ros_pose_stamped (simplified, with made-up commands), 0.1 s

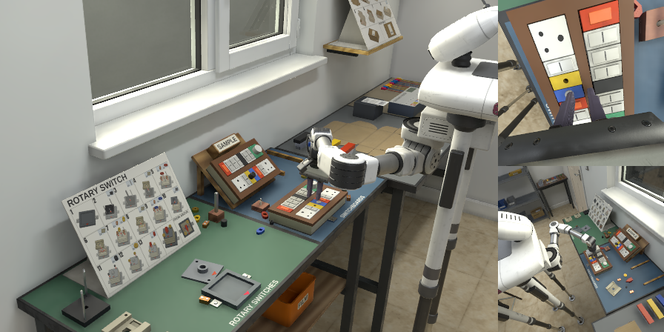R 571 35 77, 3 -1 -100, 100 -7 3, 24. Base. Camera -41 1643 971, 44 -80 -42, -87 -49 3
pose: {position: {x: 0.5706, y: 0.0347, z: 0.0766}, orientation: {x: 0.732, y: 0.681, z: 0.010, w: 0.014}}
gripper: {position: 0.0238}
base: {forward: 0.0000, left: 0.0000, turn_left: 0.000}

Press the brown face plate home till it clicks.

pose: {position: {x: 0.5510, y: 0.0360, z: 0.0766}, orientation: {x: 0.732, y: 0.681, z: 0.004, w: 0.002}}
gripper: {position: 0.0638}
base: {forward: 0.0000, left: 0.0001, turn_left: 0.000}
